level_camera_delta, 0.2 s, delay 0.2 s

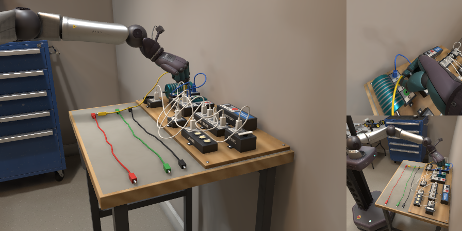R 36 289 1147, 30 89 35, 85 -8 -52, 0, tips 15 39 124, 17 52 126, 6 45 63, -10 43 56, -22 41 51. Base. Camera 1190, -1 34 94, 100 2 0

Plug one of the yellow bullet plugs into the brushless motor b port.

R501516499499503500500t503528487i506472485m500500500r500499500l501499500 B500500500
